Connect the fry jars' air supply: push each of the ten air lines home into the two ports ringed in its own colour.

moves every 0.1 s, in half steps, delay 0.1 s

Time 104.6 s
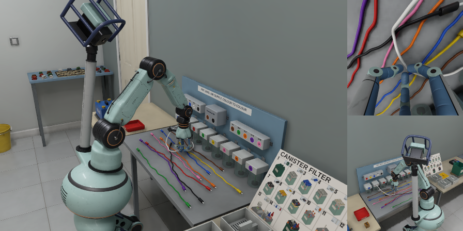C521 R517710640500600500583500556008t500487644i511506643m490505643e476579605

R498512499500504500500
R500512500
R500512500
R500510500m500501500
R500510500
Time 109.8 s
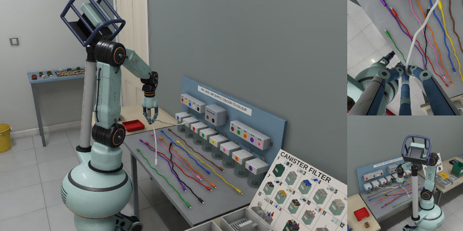C521 R469661633500600500583500444000t500497646i504505648m495504648e435553567

R499506502
hold
hold
hold
hold
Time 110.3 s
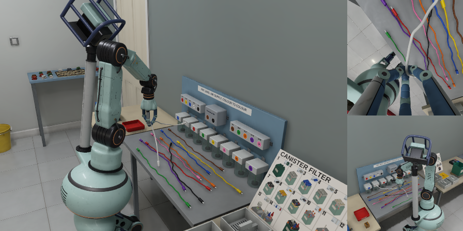C521 R468663633500600500583500444000t500497646i504505648m495504648e436553567

hold
hold
hold
hold
hold
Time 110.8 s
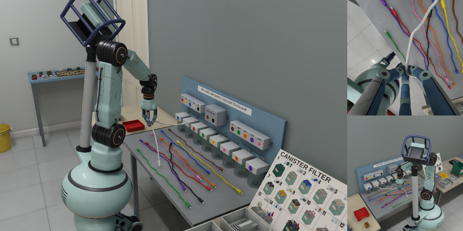C521 R468663633500600500583500444000t500497646i504505648m495504648e436553567

hold
hold
hold
hold
hold
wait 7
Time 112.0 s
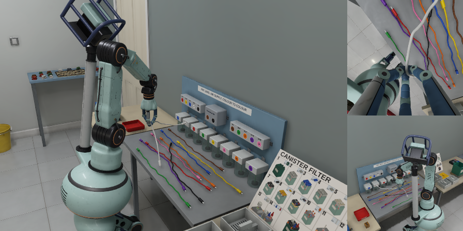C521 R468663633500600500583500444000t500497646i504505648m495504648e436553567

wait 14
R502518510
R504538520
R503552526
R499558529
R495560527
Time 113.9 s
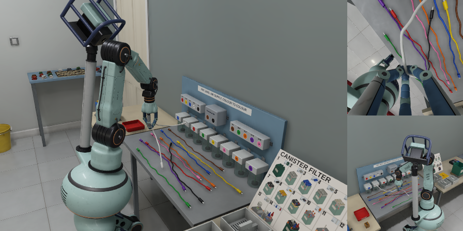C521 R469672638500600500583500444000t500497646i504505648m495504648e441555578

R493562528
R489560526
R486560524
R485560526
R484560528500502500500
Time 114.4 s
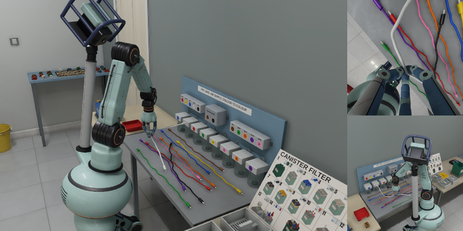C521 R466689645500600500583500444000t500497646i504505648m495504648e448560594

R481558529
R481558529
R481556529
R479554528
R481548524
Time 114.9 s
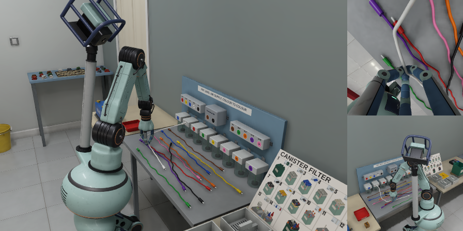C521 R461705653500600499582500443000t500497646i504505648m495504648e452569611

R486536520
R492518512
hold
hold
hold
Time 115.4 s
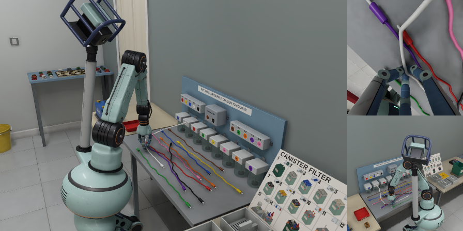C521 R458711656500600500582500443000t500497646i504505648m495504648e452572616

Rt500539463i455472438m545473438
Rt500528476i464477459m536478459
Rt500500494i490492487m509494487
Rt500478500i517508498m484508498
Rt500478501i521511500m480512500
Ri518511503m483511503
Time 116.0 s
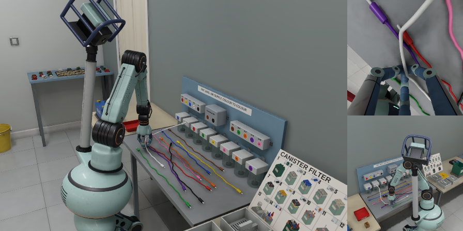C521 R458711656500600500582500443021t500479646i515509645m484508645e452572616

Ri510505502
hold
hold
hold
hold
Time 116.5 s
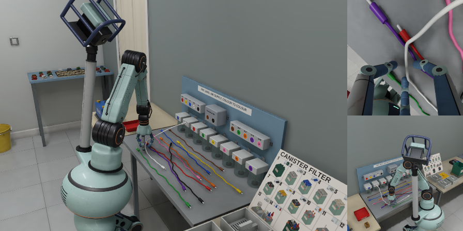C521 R458711656500600500582500443040t500472646i524513647m476514647e452572616

hold
R500498500
R500488500
R500478500
R500474500
R500474500
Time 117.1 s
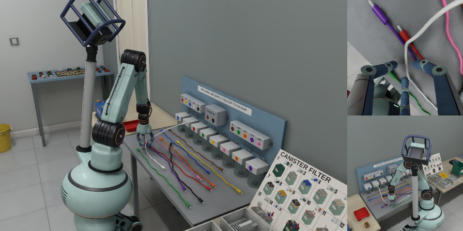C521 R458708656500600500582500443040t500472646i524513647m476514647e451569613

R500474500
R500476500
R500486500
hold
hold
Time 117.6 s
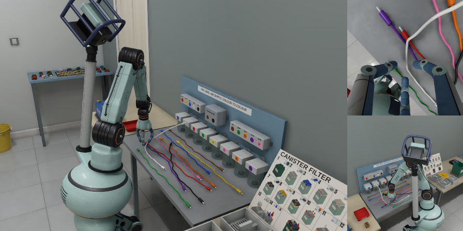C521 R458703656500600500582500443040t500472646i524513647m476514647e450567609

hold
hold
R503482495
R508466488
R525466463500496500500
R543474441500494500500
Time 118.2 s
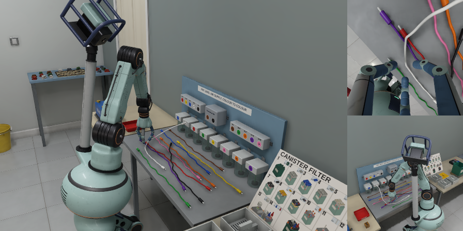C521 R461697653500600500583500444040t500472646i524513647m476514647e449564603

R554486429499494502500
R554496424499492502500
R551500420499492502500
R548500417497492501500
R544500412498492499500
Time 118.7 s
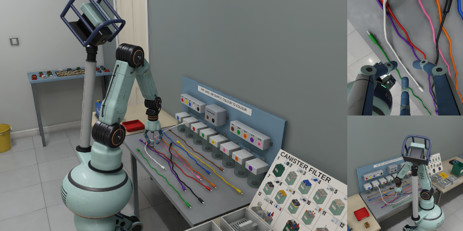C521 R475695631498600500587502450040t500472646i524513647m476514647e451560591

R539502412498492499500
R536502411497490501500
R534506410497490501500
R525524423498494499500
R522542439498496499500
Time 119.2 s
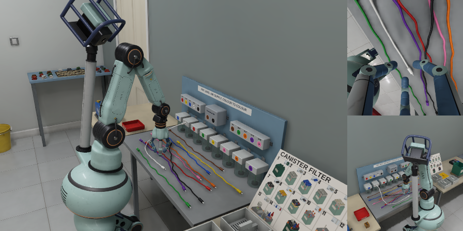C521 R485698607497600499590502457040t500472646i524513647m476514647e453559583

R513544466
R505538489
R500522500
hold
hold
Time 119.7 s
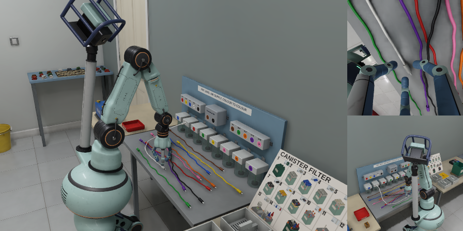C521 R487706603497600498591502458040t500472646i524513647m476514647e460562587

hold
hold
R498502499500498500500t500504500i495498500m504498500
R496506498
R495508497500498500500t500504500m504498500
R495508497t500503499i495497498m505497498
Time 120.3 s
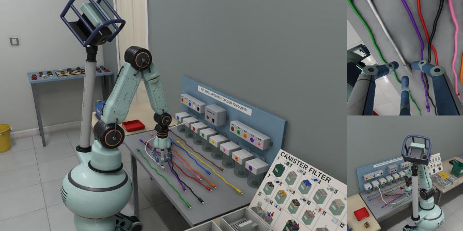C521 R486707603497600498591502459032t500476646i520512647m479512647e461563588

R495508497500498500500t500512495i484491492m516491492
R496510498t500504499i495497498m505497498
R496512498500498500500t500509497i489493495m511494495
R498512499t500494503i509505504m492504504
R500510500i509505504
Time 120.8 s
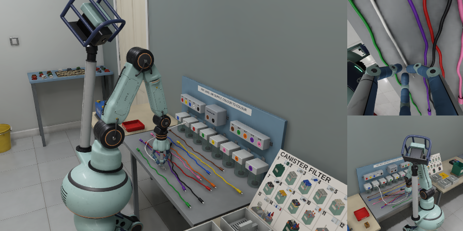C521 R485710602497600498592502461009t500485644i510505642m490506642e463564589

R500510500
R500512500
R500512500
R500512500
R500510500
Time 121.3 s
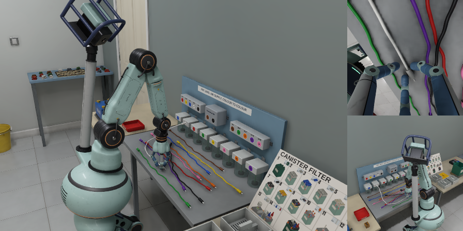C521 R485713602497600498592502461027t500478646i519511646m481510646e466566591

R500510500
R498512499
R498500499m500501501
Ri502501502
hold
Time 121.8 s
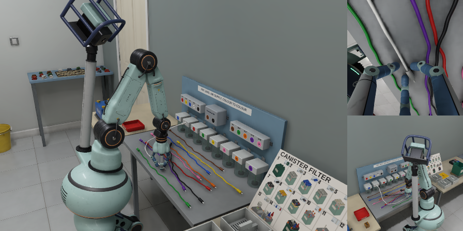C521 R485713602498600498592502461028t500478646i519511646m481511647e467566591

Ri501501501
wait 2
R501502498499500502500t500505500i497498501m505497500
hold
R498504499t500505500i496498500m505497499
Rt500505500i495498500m505497499
Rt500505500i496498500m505497500
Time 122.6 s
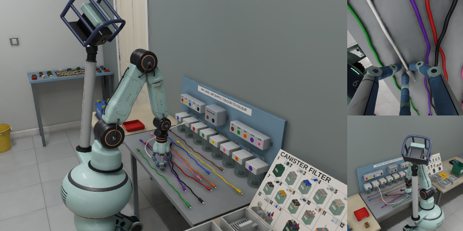C521 R485713602497600498592502461017t500484646i515509646m486508647e467566591

Rt500505500i501501500m500500501
Rt500505500m499501500
Rt500505500i501501500
Rt500505500
Rt500505500i501501501
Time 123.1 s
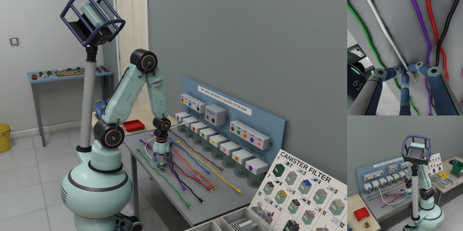C521 R485713602497600498592502461011t500492647i515509646m487508646e467566591

Rt500505500
Rt500505500
Rt500505500
Rt500515490i481488489m520488488
Rt500530476i464478469m537478467
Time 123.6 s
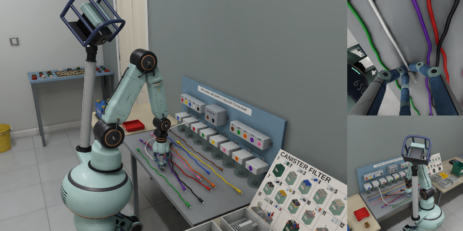C521 R485713602497600498592502461004t500498646i514510646m490506645e467566591

Rt500538462i456473449m543475449
Rt500535467i459474455m539478456
Rt500534469i461475458m537479460
Rt500534468i461475457m537479459
R500498500t500535467i460475456m538479457
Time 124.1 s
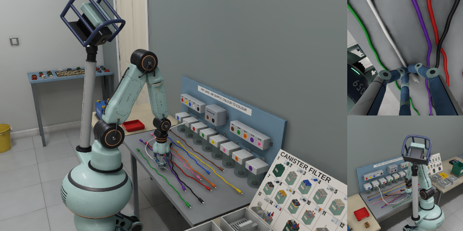C521 R485713602497600498592502461000t500500645i511509645m493504643e467567591

R500488500t500535466i460474454m538478456
R500474500t500536465i459474453m539478455
R500460500i459474452m539478454
R500454500t500536464
R500462500
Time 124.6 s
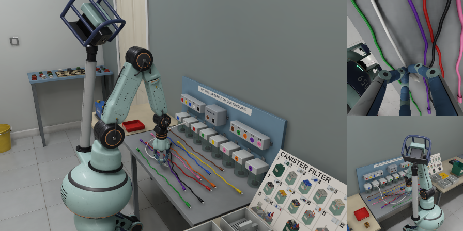C521 R485705602497600498592502461000t500500645i511509645m493504643e459562586

R500472500
hold
R500496500
hold
hold
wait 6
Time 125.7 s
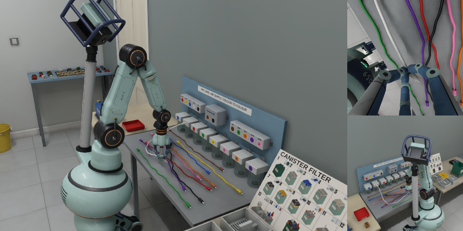C521 R485701602497600498592502461000t500499645i511509645m493504643e455560584

hold
hold
hold
hold
hold
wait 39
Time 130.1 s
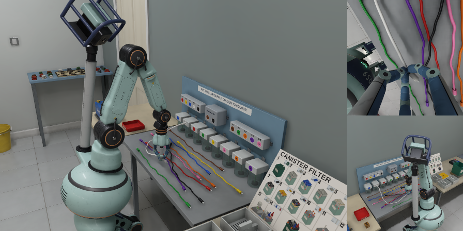C521 R485701602497600498592502461000t500499645i511509644m493504643e455560584

hold
hold
R504480506500496500500
R507460517500492500500
R514452538500482500500
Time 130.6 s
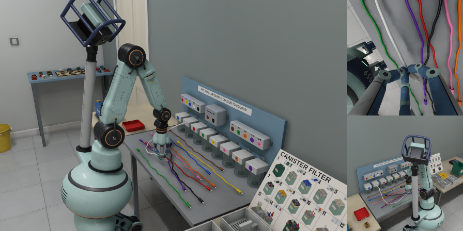C521 R486697604497600498593502463000t500499645i511509644m493504643e452558582

R521452560500472500500
R527454576500466500500
R529458580501464498500
R529460581501462498500
R529458581503462499500
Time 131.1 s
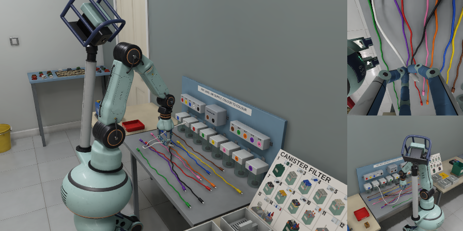C521 R492685624499600497600500495000t500499645i511509644m493504643e450558584

R529460580503464499500
R529460580503464499500
R529460581502464501500
R529460580503466499500
R530460582503464499500
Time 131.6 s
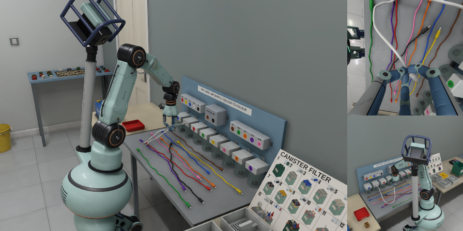C521 R500673646501600498596500528000t500499645i511509644m493504643e454561592

R529460581501464498500
R529460580503464499500
R529460580503464499500
R531460581503464499500
R532462579503464499500
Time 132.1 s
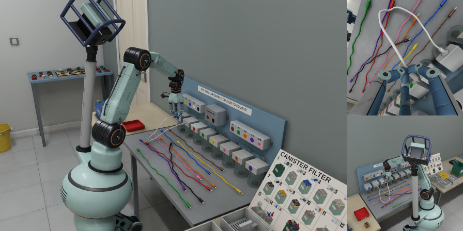C521 R508662668502600499580499560000t500499645i511509644m493503643e460568603

R542470573503468499500
R551482564503474499500
R549496545503484499500
R539502524
R521502508
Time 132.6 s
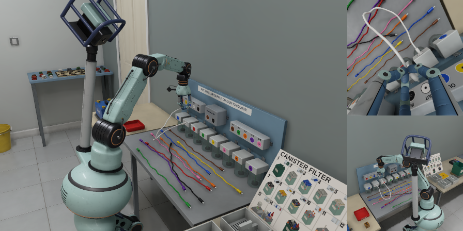C521 R520658683502600501567498574000t500499645i511509644m493503643e467578614

hold
R500502500500500500500
hold
hold
hold
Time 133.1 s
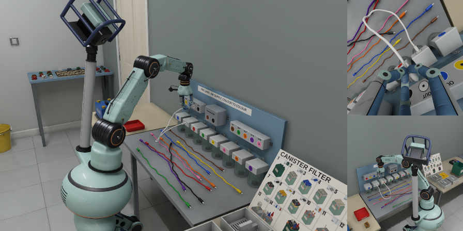C521 R521658683502600501567498574000t500499645i511509644m493503643e468578614

hold
hold
hold
hold
hold
hold
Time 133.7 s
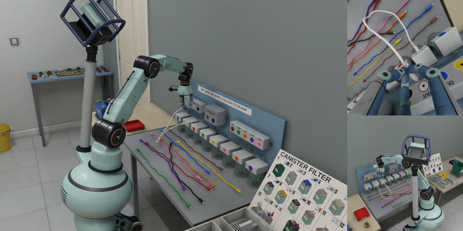C521 R521658683502600501567498574000t500499645i511509644m493503642e468578614

R502498501
R506496505501498498500
R508496506
R508496506501498498500
R509496504
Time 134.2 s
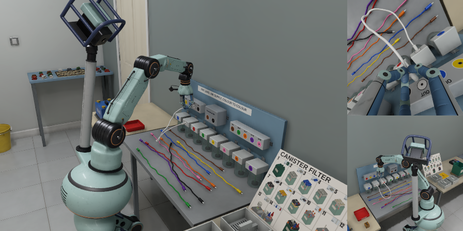C521 R522657684503600502566497575000t500499645i511509644m493503642e468579615

R509496504501498498500
R508498506
R509502504501500498500
R508506502
R508506502
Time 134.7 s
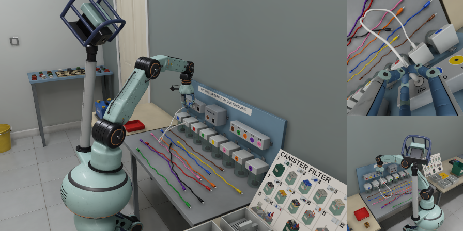C521 R524657686505600502565495576000t500499645i511509644m493503642e469580616

R505504503
R505500503
R505498503
R505498503
R508500506
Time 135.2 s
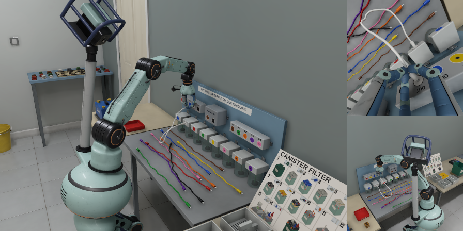C521 R526658686505600502565495576000t500499645i511508644m493503642e470582617

R510500507
R513500509
R514502507
R516500508
R518500509
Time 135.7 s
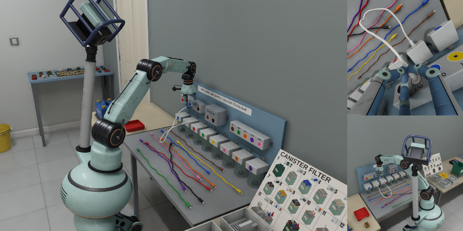C521 R527658687504600502565496576000t500498646i511507644m493502642e472584618

R500502500
hold
hold
R504500502
hold
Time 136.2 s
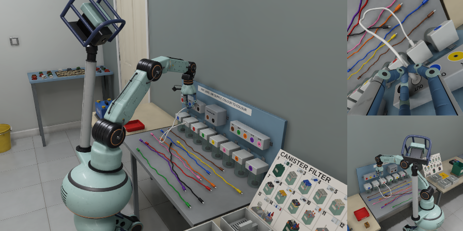C521 R527658687504600502565495575000t500498646i510507644m494502642e471583618

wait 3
R505500503
R510500503
R515500505
R518502509m538480456
R520502510
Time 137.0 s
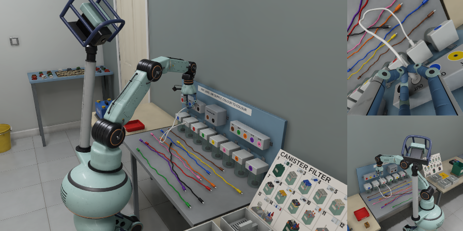C521 R527657687504600502565496576000t500497646i511507645m493501642e472584619

R524502510
R526502511
R524502510
R524500510i460478453
R524500510t500541462
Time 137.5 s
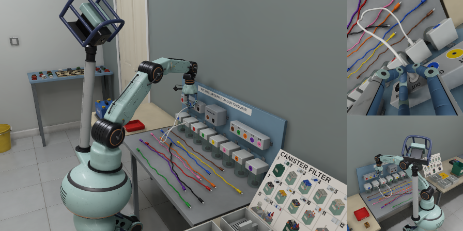C521 R529658688504600502565496576000t500495647i510504644m493498642e473587620

hold
R506504501500500500500
R506502501
hold
hold
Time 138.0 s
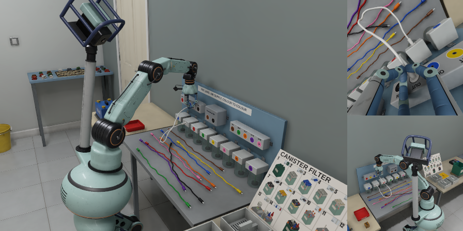C521 R529658688503600501566497575000t500494647i510503644m494498642e473586620

hold
hold
R503500499503500499500t500540465i462481457m536484459
R495500493t500522482i475488477m523491480
R488500492501500498500t500493496i500502497m497506499
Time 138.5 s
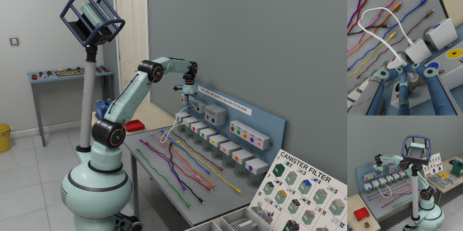C521 R528658688504600503565496576000t500495646i509504644m494499642e472585619

R483498489t500478500i514510502m483514504
R478492487t500475502i516511504m481515505
R475486487t500480503i514508504m486510505
R474474489t500494501i506503502m494504502
R472462493499498502500t500501500i501500500
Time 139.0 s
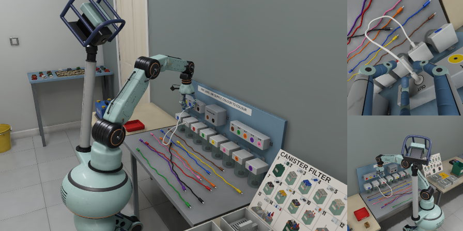C521 R523655685505600503565495576042t500469647i525515647m476514647e468578614

R462460504499486502500
R453470517500472500500
R452484529500464500500
R454498538499462502500
R459508542499462502500
